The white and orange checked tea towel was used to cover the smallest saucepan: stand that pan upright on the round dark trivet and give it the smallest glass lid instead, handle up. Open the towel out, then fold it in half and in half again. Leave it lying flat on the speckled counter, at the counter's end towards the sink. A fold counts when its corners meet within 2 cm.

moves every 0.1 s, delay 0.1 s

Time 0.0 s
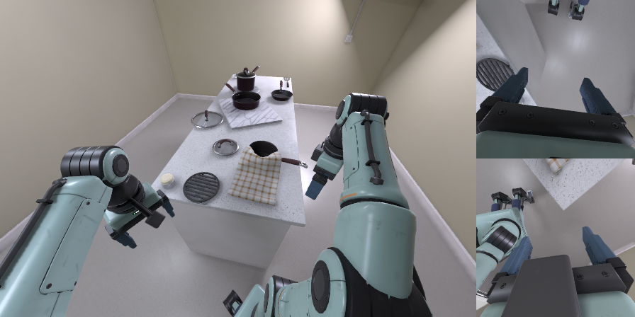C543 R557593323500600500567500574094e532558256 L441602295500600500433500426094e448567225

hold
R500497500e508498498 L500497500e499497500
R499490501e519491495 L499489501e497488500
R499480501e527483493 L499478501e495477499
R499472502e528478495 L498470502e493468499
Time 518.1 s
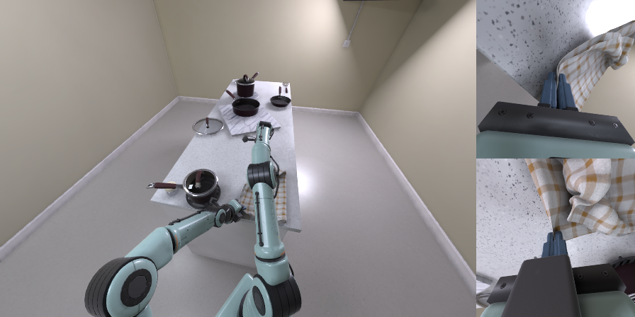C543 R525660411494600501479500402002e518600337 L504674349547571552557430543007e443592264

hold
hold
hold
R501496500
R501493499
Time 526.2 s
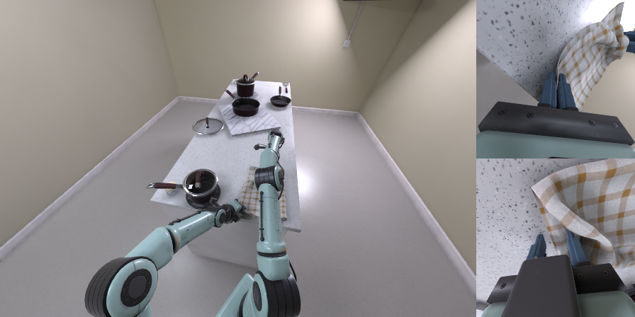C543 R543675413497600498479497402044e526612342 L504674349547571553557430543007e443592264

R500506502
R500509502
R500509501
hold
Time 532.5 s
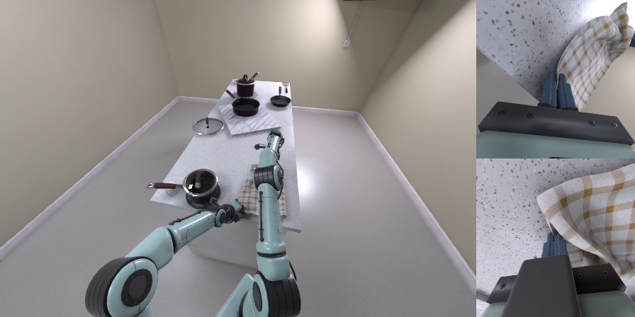C543 R545675417501600506479506402002e524609341 L504675348546572552558431544007e444592264

hold
L500496500
L501492501
L502487502
L504485503
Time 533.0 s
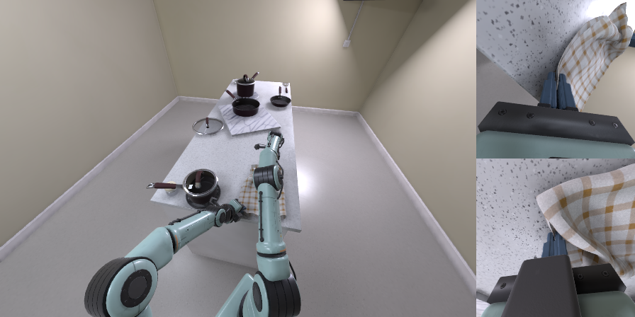C543 R545675417501600506479506402002e524609341 L504673349546572552558431544007e444591263

L506484505
L509485507e510495500
L510487508e512497501
L511488509e512498502
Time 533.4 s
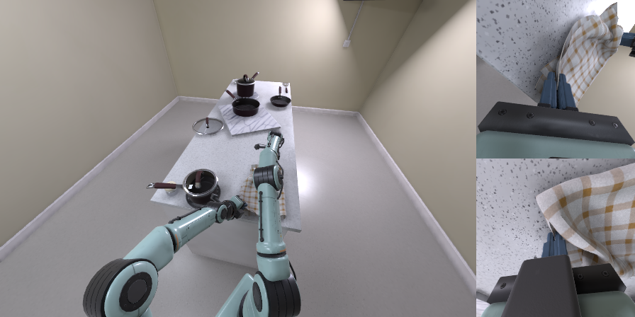C543 R545675417501600506479506402002e524609341 L506668350546572552558431544007e446589263

L510490508e510499502
L509490507e508499502
L505494504e505499501
Le503500500
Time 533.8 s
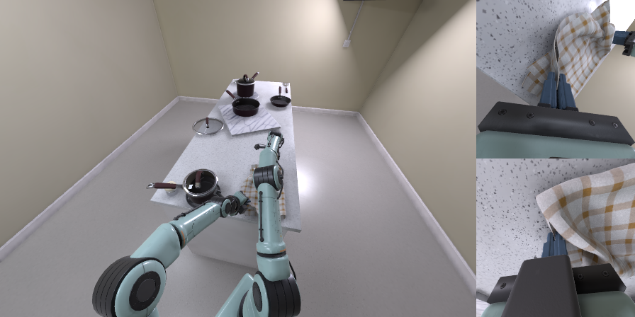C543 R545675417501600506479506402002e524609341 L509664353546572552558431544007e449589264

hold
hold
hold
hold
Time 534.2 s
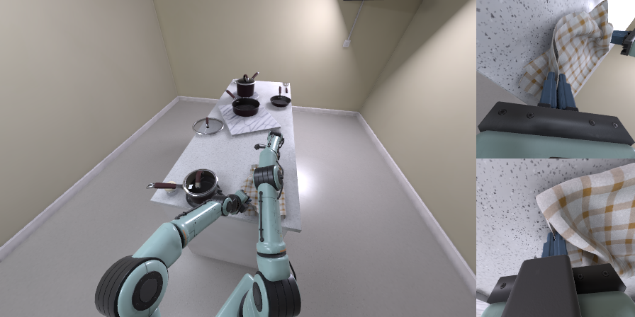C543 R545675417501600506479506402002e524609341 L509664353546572552558431544007e450589264

L503497499501501498500
L508492497503503496500
L515485493506505493500
L520479490509507490500
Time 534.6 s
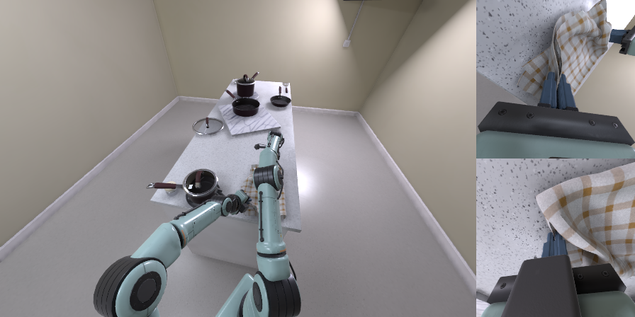C543 R545675417501600506479506402002e524609341 L510663353548570552557429542007e449589263

L524476486511508487500
L525477483512508486500
L525481477511508486500
L524486472510507486500
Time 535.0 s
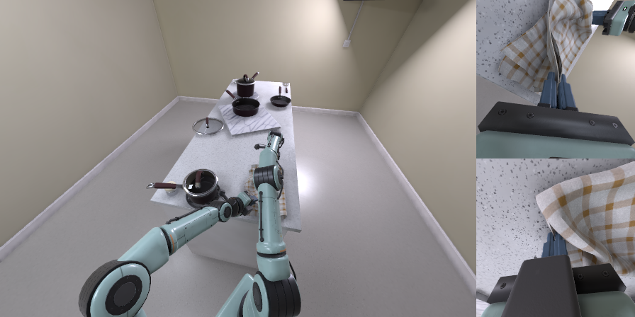C543 R545675417501600506479506402002e524609341 L519655348563555555549417527007e437593262

L521492467509507486500
L519498464508506487500
L517500463507506488500
L516501464506506489500
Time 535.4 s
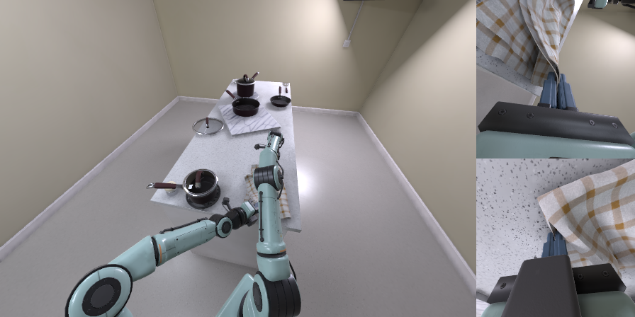C543 R545675417501600506479506402002e524609341 L525652338573540555538409516007e430598262

L513501470505505490500
L510502478504503493500e485524504
L506501487503502496500e491516503
L503500494501501498500e495508502
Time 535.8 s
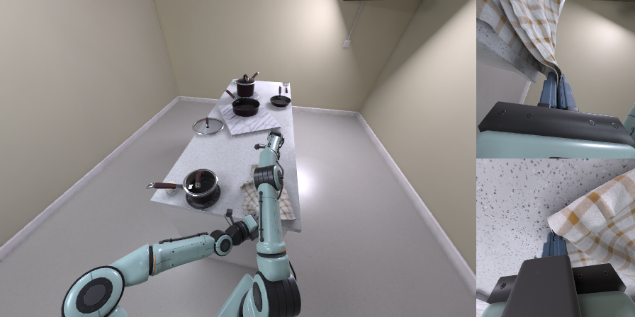C543 R545675417501600506479506402002e524609341 L530653327580527553527404507007e422608263

Le498503500
L500500500
hold
hold
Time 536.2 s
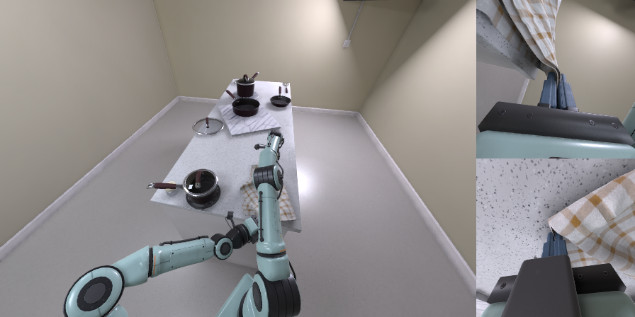C543 R545675416501600506479506402002e524609341 L531653326581526553526404507007e422609263

hold
R500502499
R500503499500500500510
R500503499500500500508
R500501501500500500519
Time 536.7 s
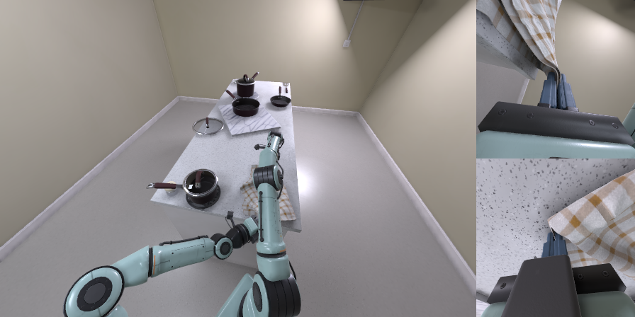C543 R545676416501600506479506402007e524608341 L531653326581526553526404507007e422609263

R500499503
R501497504500500500505
R500491503
R498484500
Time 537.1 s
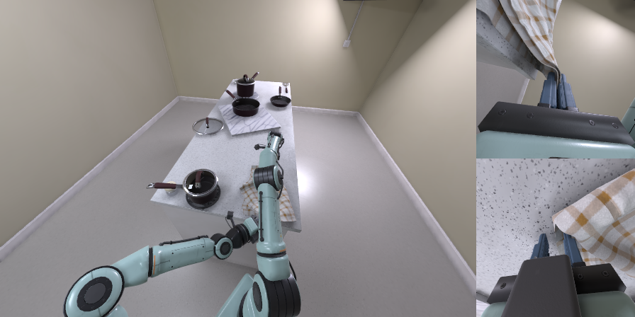C543 R545676417501600506479506402030e525610342 L531653326581526553526404507007e422609263

R495474498
R492468496
R485467491
R478469486
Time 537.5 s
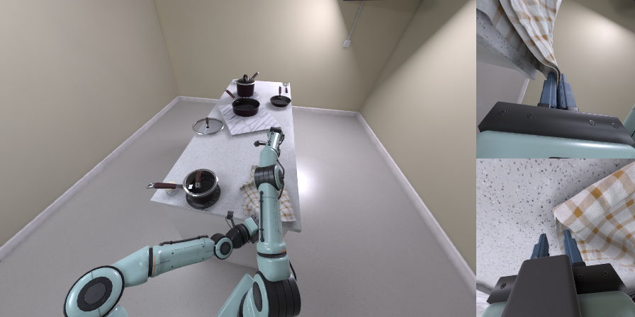C543 R543667417501600506479506402030e524605340 L531653326581526553526404507007e422609263

R471474481
R470479479
R474485482
R482491487
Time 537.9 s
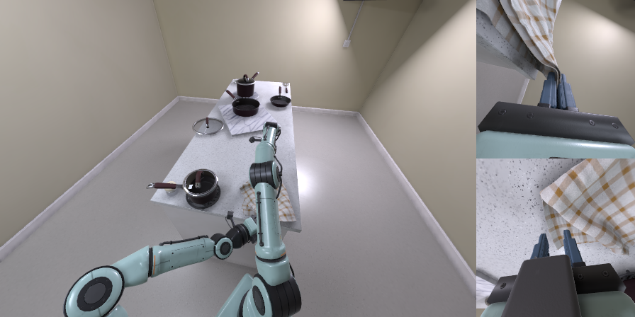C543 R534658411501600506479506402030e517594333 L531653326581526552526404507007e422609263

R490495493
hold
hold
hold
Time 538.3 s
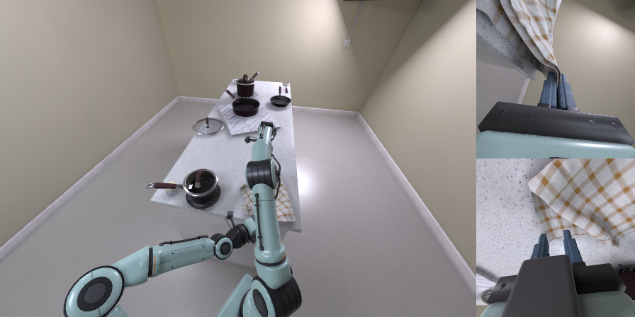C543 R530657408501600506479506402030e516591331 L531653326581526553526404507007e422609263

R495500494500500501500 L501499500501499500500
R490499485 L503499499501498500500
R480498471499500502500 L506498498500496500500
R473497460498500503500 L508497496500494500500
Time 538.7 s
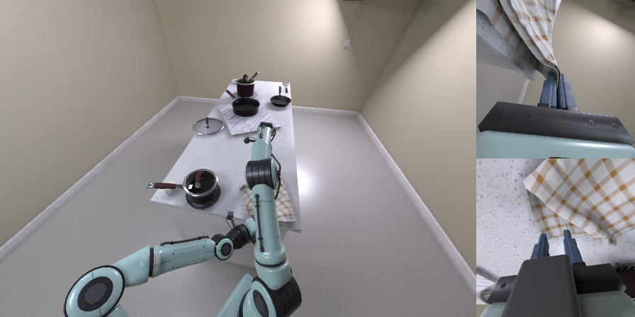C543 R528656404500600506479506402030e515586327 L531652326580526554526404507007e423607263

R467496453497500503500 L509496496500493500500
R466496450497500503500 L510496496500493500500
R466497450497500503500 L509496497500493500500
R468499450497500503504 L508496498500494500500
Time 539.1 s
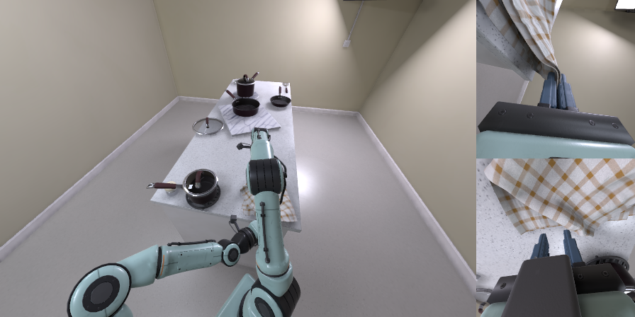C543 R516655388497600504479503402030e516574314 L535651325575526560525404509007e430600263

R472503452497500502500 L507497498500495500500
R476507453498500502506 L505498499500496500500
R481510457
R485512459499500501504
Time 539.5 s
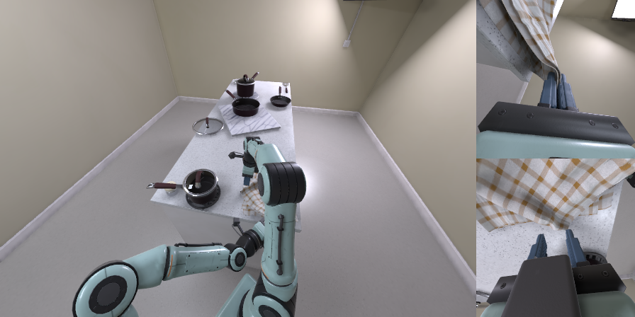C543 R507657372494600502479500402037e524567304 L536650324572526564525404510007e434596263

R488514461
R489514463499500500503
R490513467
R492510473
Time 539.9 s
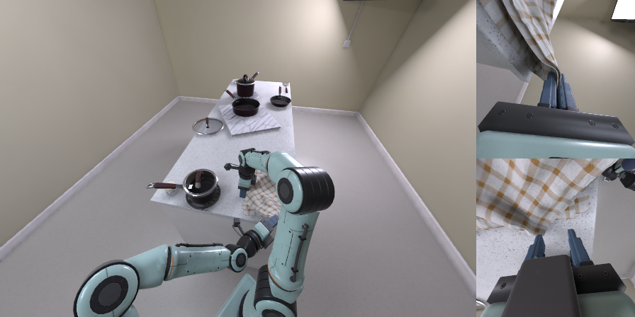C543 R504661361494600501479500402044e531566300 L536650324572526564525404510007e435596263

R495506483
R498503492
hold
hold
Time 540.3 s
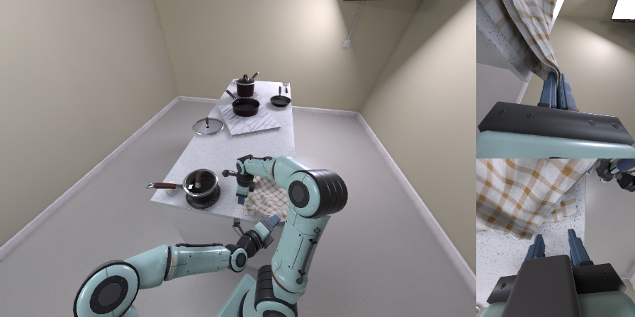C543 R502663355494600501479499402044e536566298 L536650324572526564525404510007e435596263

hold
R500505498500501500500
R500511495500502499497
R499518492500504499500
R499522491499505499500
